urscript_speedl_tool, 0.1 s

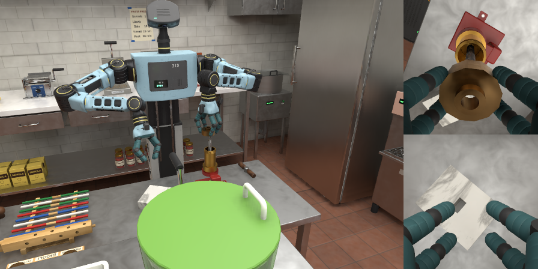R -221 527 1035, 24 86 -44, -89 0 -46, 29, tips 18 -23 131, 19 23 131, -19 23 131, -19 -23 131. L 22 453 1133, 0 100 0, 74 0 -68, 41, tips 20 28 130, 19 -29 131, -19 -29 131, -19 29 130. Base. Camera 733, -1 38 92, 100 1 0

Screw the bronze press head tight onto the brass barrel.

speedl(in_tool([0.000, 0.000, 0.000, 0.00, 0.00, 0.00]), a=5) # right
rq_move(188) # right
set_thumb([0.000, 0.000, 0.000]) # right
set_index([0.000, 0.000, 0.000]) # right
set_middle([0.000, 0.000, 0.000]) # right
set_ring([0.000, 0.000, 0.000]) # right
speedl(in_tool([0.005, -0.002, 0.063, 0.00, 0.00, 0.00]), a=5) # left
rq_move(195) # left
set_thumb([0.000, 0.000, 0.000]) # left
set_index([0.000, 0.000, 0.000]) # left
set_middle([0.000, 0.000, 0.000]) # left
set_ring([0.000, 0.000, 0.000]) # left
set_base([0.000, 0.000, 0.00])
